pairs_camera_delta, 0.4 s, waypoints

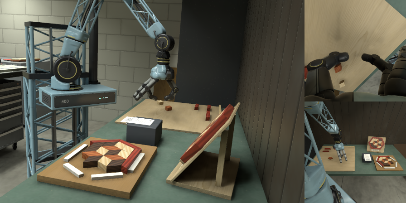R 42 -8 1302, -6 98 20, -97 -2 -22, 33, tips 0 -29 158, 30 124 157, 0 27 160, -30 124 157. Base. Camera 361, 6 -98 -21

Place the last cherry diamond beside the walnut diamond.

position x=+48 y=+3 z=+148 rotation rx=+0.7 ry=-4.1 rz=-1.1 grip=-1 thumb thumb_x=+0 thumb_y=+0 thumb_z=+0 index index_x=+0 index_y=+0 index_z=+0 middle middle_x=+0 middle_y=-1 middle_z=+0 ring ring_x=+0 ring_y=+0 ring_z=+0 | base forward=+0 left=+0 turn_left=+0.0
